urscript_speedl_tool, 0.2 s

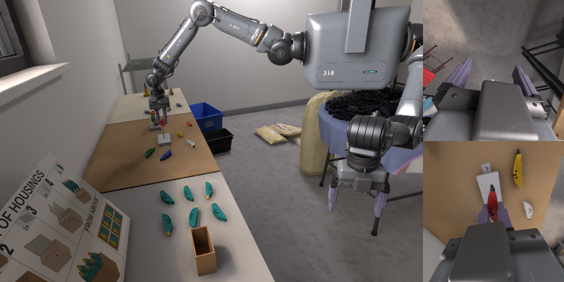R -278 424 1212, 0 100 -1, 98 0 21, 22. L 326 459 537, 0 100 0, -95 0 31, 94. Base. Camera 532, -4 41 91, 100 8 0

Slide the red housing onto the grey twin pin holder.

speedl(in_tool([0.002, -0.008, 0.012, -0.04, 0.02, 0.00]), a=5) # right
rq_move(206) # right
speedl(in_tool([0.000, 0.000, 0.000, 0.00, 0.00, 0.00]), a=5) # left
rq_move(0) # left
set_base([0.000, 0.000, 0.00])
